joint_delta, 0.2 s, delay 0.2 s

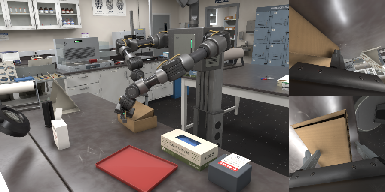R joints 88 9 -113 100 -59 -12 88, 473 -36 99, 9 14 -99, -100 -2 -9, 110. L joints 73 9 -110 52 -30 35 17, 602 -13 66, -10 -71 -70, 80 -48 37, 0. Torso joints 938. Base. Camera 1117 1215 582, -46 -84 -28, -87 49 -4

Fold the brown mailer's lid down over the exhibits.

R487499506430499606440499 L504491492467498528495501 B500500500
